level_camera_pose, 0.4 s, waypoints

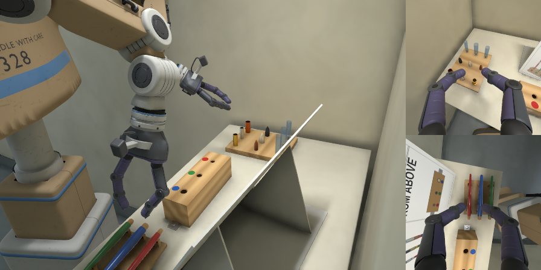R -151 363 428, -25 93 -27, -90 -12 43, 29, tips 0 -23 146, 0 23 147. L 44 346 849, 82 57 -9, -11 0 -99, 30, tips 0 24 146, 0 -23 146. Base. Camera 509, -3 47 88, 100 7 0
R462591357475593473410488543029t500500500i500500500 L511586462582557491489500401030t500500500i500500500 B500500500

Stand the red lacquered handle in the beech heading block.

R462612357475593473410488543029i500500501 L511608462582557491489500401031i500499500
